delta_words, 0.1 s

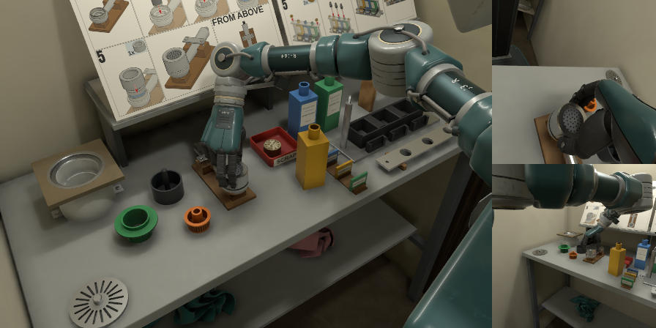R -45 608 677, 1 100 -2, -23 -1 -97, 53, tips 17 12 124, 24 80 125, 6 80 125, -10 43 56, -22 41 51. Camera 680, -2 66 76, 100 3 0

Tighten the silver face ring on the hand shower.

R left 1 up 2 cw 22 tipleft 1 close 15t500521497i498488498m500489497r500500500l501500500
